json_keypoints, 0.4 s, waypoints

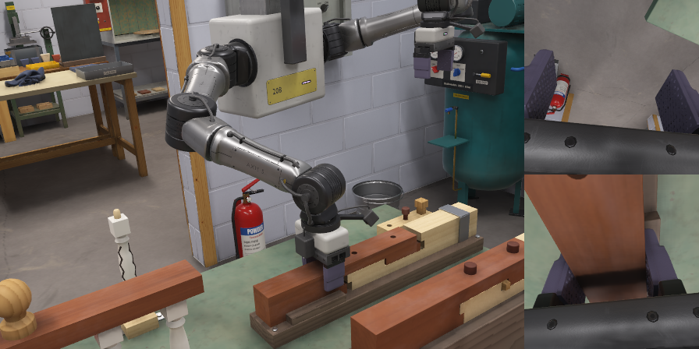R 605 -480 71, 0 0 -100, 98 -20 0, 50. L 490 87 340, 0 0 -100, 0 -100 0, 94. Base. Camera 1194 -1134 609, -70 62 -35, 69 72 -8
{"right": {"points": [604.9, -480.9, 190.6, 570.7, -473.3, 70.6, 639.3, -487.5, 70.6]}, "left": {"points": [490.4, 87.3, 460.1, 490.2, 30.4, 340.0, 490.1, 144.4, 340.1]}, "base": [0.0, 0.0, 0.000]}

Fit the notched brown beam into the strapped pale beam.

{"right": {"points": [608.2, -465.8, 190.5, 579.1, -459.8, 70.5, 637.7, -472.4, 70.6]}, "left": {"points": [490.2, 87.3, 460.6, 490.0, 30.4, 340.6, 490.0, 144.4, 340.6]}, "base": [-0.1, -0.4, 0.000]}
